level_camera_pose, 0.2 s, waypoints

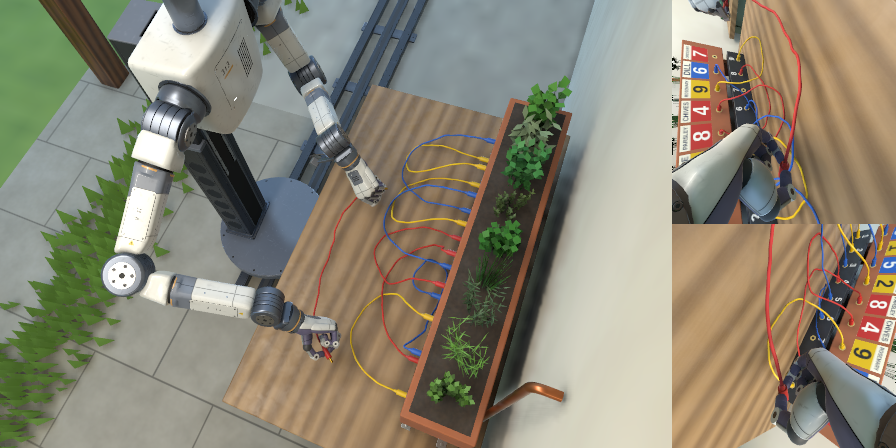R -157 1325 265, 25 63 -73, 77 33 54, 3, tips 19 33 107, 18 57 108, 6 45 63, -10 43 56, -22 42 51. L -15 1359 742, 60 77 21, -11 -18 98, 3, tips 18 -33 106, 18 -58 108, 6 -45 63, -10 -43 56, -22 -41 51. Base. Camera 1422, -9 90 42, 99 10 0
R461831316525563427577533554003t500500500i500500500m500500500r500500500l500500500 L496840435560577521489482598003t500500500i500500500m500500500r500500500l500500500 B500500500

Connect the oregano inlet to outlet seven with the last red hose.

R466829314538565434570527567000t500511494i502489493 L498840431565576509502486599001t500496497i501506497l500499500
